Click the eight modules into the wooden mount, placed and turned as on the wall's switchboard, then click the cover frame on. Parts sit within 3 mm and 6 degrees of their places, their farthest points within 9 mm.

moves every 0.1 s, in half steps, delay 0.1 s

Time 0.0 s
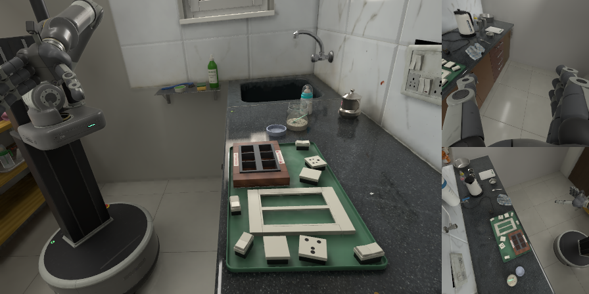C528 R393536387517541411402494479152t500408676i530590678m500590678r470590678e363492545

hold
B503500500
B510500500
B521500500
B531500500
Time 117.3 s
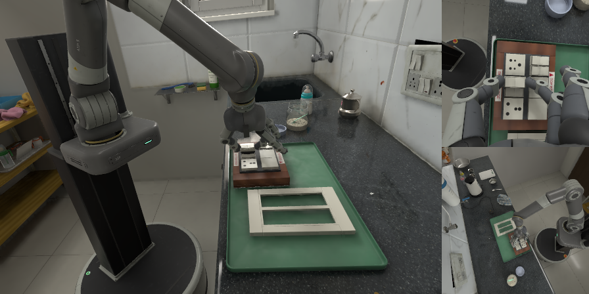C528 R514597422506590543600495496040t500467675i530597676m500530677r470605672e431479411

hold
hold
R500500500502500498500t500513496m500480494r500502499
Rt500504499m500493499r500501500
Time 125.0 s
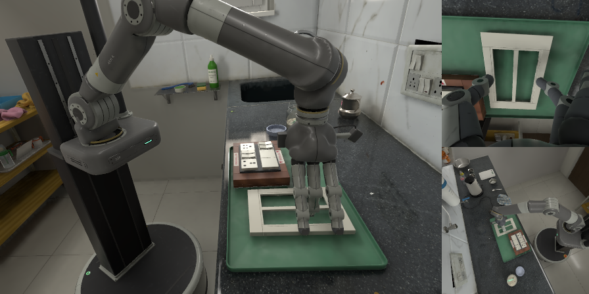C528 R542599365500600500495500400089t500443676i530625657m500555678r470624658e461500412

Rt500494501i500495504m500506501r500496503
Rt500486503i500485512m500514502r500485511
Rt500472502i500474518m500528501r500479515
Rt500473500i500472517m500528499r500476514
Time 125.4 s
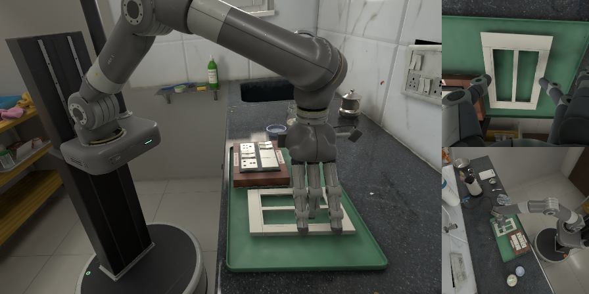C528 R542599365500600500495500400118t500429679i530611667m500570681r470607671e461500412

Rt500478497i500479511r500484507
Rt500489497m500509498r500493502
hold
hold
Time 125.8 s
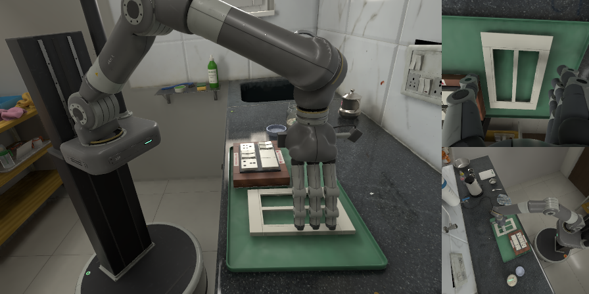C528 R542599365500600500495500400152t500409677i530591678m500589678r470590679e461500412

R500520502r500500499
R500538502498500498500
R500538502
R500526500
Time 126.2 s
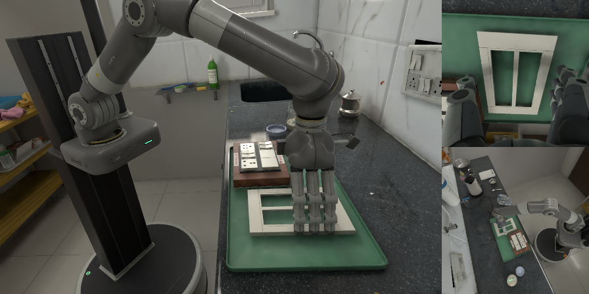C528 R542605365500600500495500400152t500408676i530591678m500590678r470590678e462501412

R500518500r500501500
R500514500t500504500i500496500m500496500r500495500
Rt500505500i500495500
R500504500i500496500m500496500r500495500
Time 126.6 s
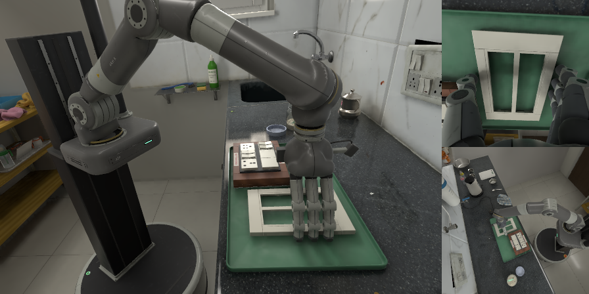C528 R542608365501600500495500400152t500411676i530587678m500586679r470586678e462502412

Rt500504500i500496500m500496500r500495500
Rt500499500i500496500m500496500r500500501
Ri500499500m500501500r500501500
Rt500510503i500497501m500497501r500495501
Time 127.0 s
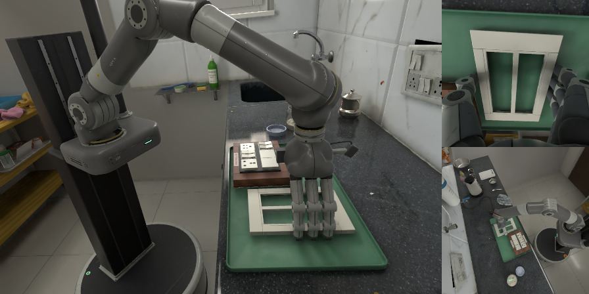C528 R542608365501600500495500400151t500410675i530584678m500584678r470585678e462502412

Rt500522506i500493503m500491503r500488503
Rt500529506i500486504m500486504r500485503
Ri500485504r500485504
R500498500m500486503r500484503
R500488500
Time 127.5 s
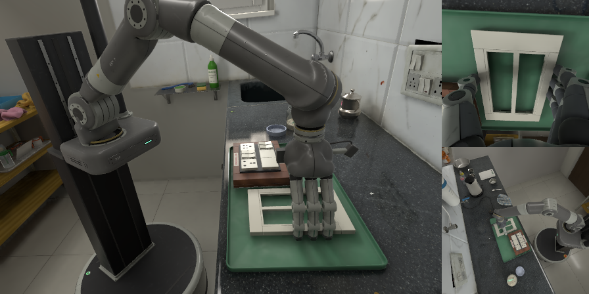C528 R542608365501600500495500400146t500414677i530583679m500583679r470583678e462502412

R500472500
R500442500
R498424500
R498448500
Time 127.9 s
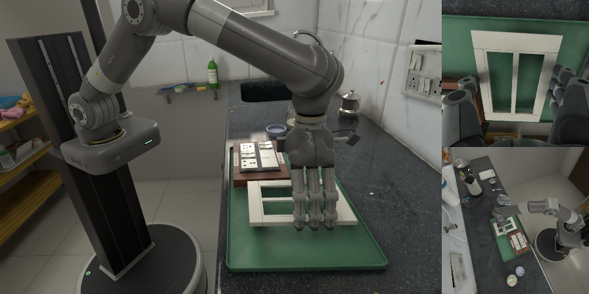C528 R542597365501600500495500400146t500414677i530583679m500583679r470583678e460498413

R500482500
hold
hold
R495496513500490500500
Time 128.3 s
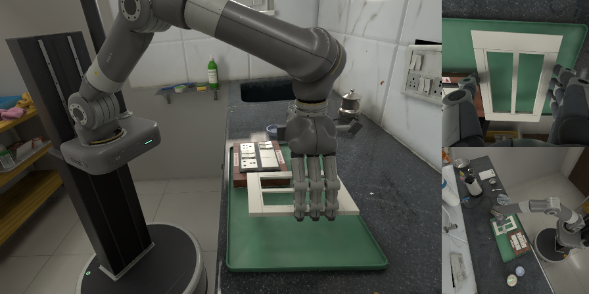C528 R542595365501600500495500400146t500414677i530583679m500583679r470583678e459498413

R491494527500478500500
R486490540500470500500
R485488546500466500500
R486490548500466502500
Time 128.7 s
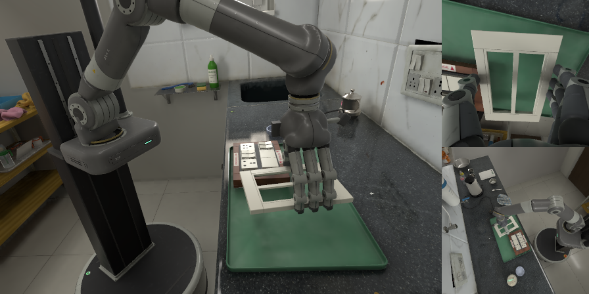C528 R539593373501600500516499401146t500414677i530583679m500583679r470583678e455492416

R486492548502464502500
R484494548502464500500
R483494545500464500500
R485494546500464500500
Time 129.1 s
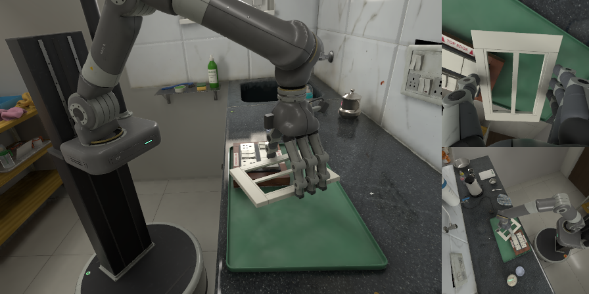C528 R535592383501600500543499410146t500414677i530583679m500583679r470583678e450487420

R486494548502466500500
R485496546502466500500
R485498546500464500500
R484498548500464500500
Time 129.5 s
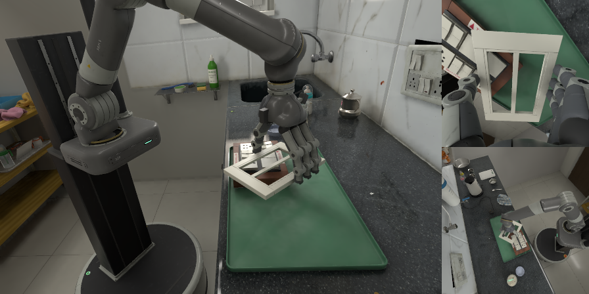C528 R532591394501600500567499425146t500414677i530583679m500583679r470583678e445483423

R484500548502464502500
R485502546502464502500
R485504546500466500500
R484502548500466500500
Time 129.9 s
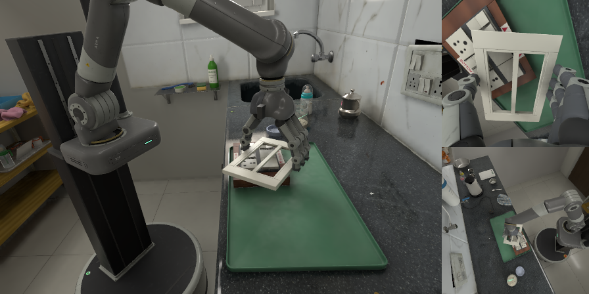C528 R528592404501600501585500447146t500414677i530583679m500583679r470583678e441480425

R484502548502464500500t500526505i500487503r500484504
R487504546502464500500
R485506546500466500500
R484508548500466500500
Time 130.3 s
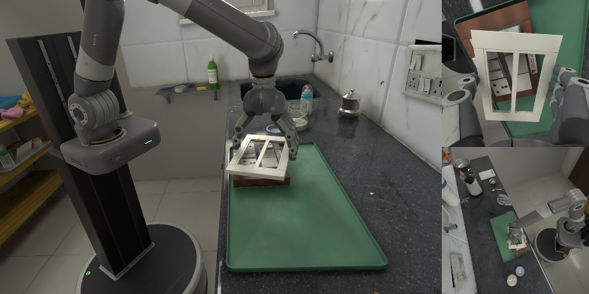C528 R524593415501600501596500473146t500413677i530583679m500583679r470583678e438477428

R485508544502466500500
R489508536502470500500
R491506527500478502500
R495502515
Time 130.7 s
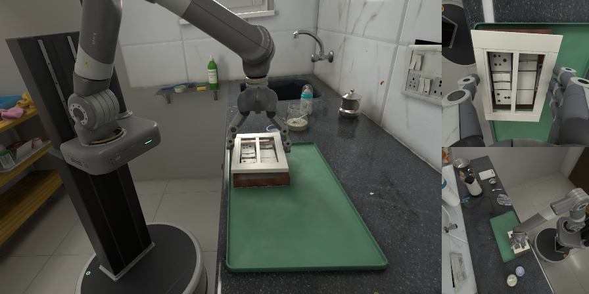C528 R522595423500600502600500495146t500413676i530583679m500583679r470583678e436476429

R499500506500498500500
hold
hold
R500500498
R500504498
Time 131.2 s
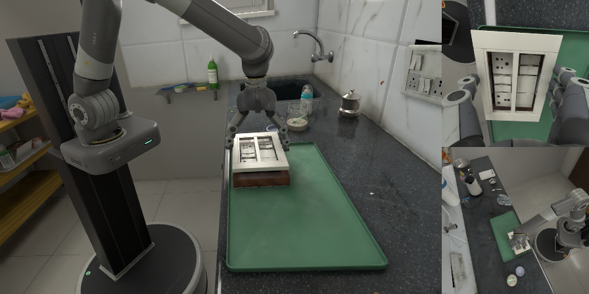C528 R521595424500600502600500496146t500413676i530583679m500583679r470583678e436476429

R500514498
R500522500
R500522500
R500516500
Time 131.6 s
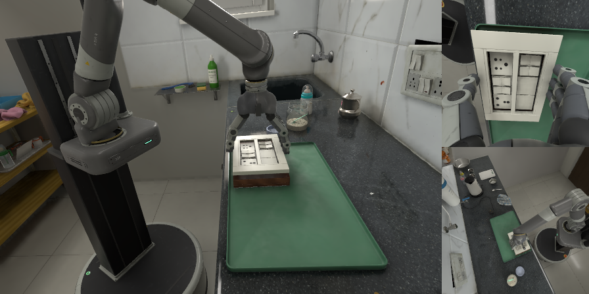C528 R522599424500600502600500496146t500413676i530583679m500583679r470583678e438477429

hold
R500500500
hold
hold
R500500500t500513504i500494502m500493502r500491503
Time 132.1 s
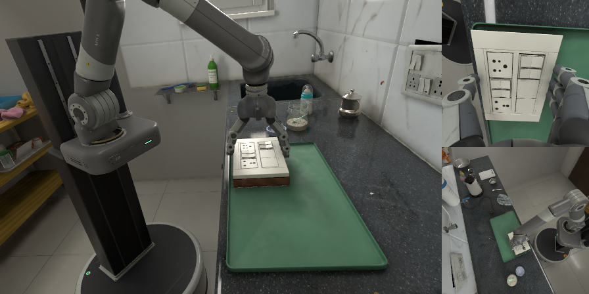C528 R522600424500600502600500496147t500413676i530583679m500583679r470583679e439478429

Rt500499500i500500501m500500501r500500501
R498500500500498500500t500499500i500502500m500502500r500501500
Rt500498500i500503500m500503500r500503500
Rt500497500i500503500m500503500r500504500
Rt500496500i500503500m500504500r500505500
Ri500503500m500503500
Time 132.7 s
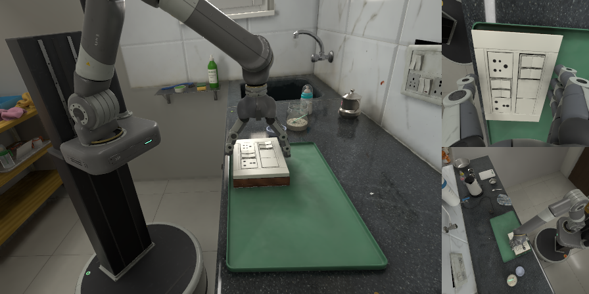C528 R521600424500600502600500497152t500408676i530588679m500588679r470588678e439478429

Rt500499500i500502499
R500492500m500501499
R500478500i500501499
R500472498t500508500i500493500m500493500r500492500
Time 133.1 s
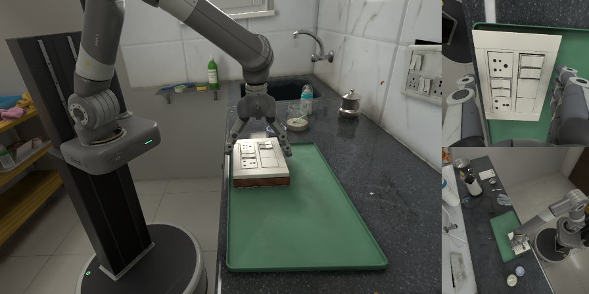C528 R522598424500600502600500497152t500407676i530589678m500589678r470590678e438477429

R501480496t500512500i500488500m500488500r500489500
R499490496t500511500i500489500m500488500r500490500
R499496494t500509499i500490499m500490499r500490499
R500500492t500507499i500489499m500489499r500490499
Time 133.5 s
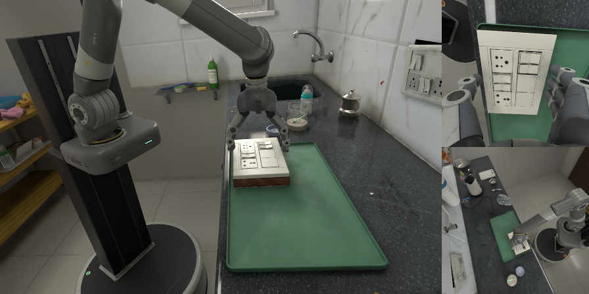C528 R522595423500600502600500497132t500420677i530576678m500575678r470577679e436476429

R498502491498500500500t500507500i500489500m500489500r500490500
R498502491t500507500i500495500m500495500r500496500
R499500494t500507500i500496500m500496500r500495500
R499502494t500502500i500499500m500499500r500500499
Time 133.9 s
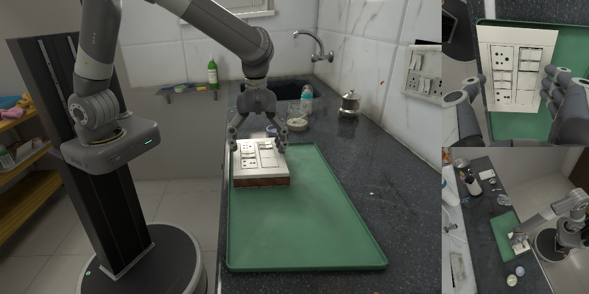C528 R521595421500600501600500497114t500428676i530566678m500566678r470568678e436476429

R499502494t500503500i500495500m500495500r500496500
R499502494t500501499i500499500m500499500r500498500
R500502492498500500500t500502500i500498500m500498500
R499502494t500512501i500495501m500495501r500493501
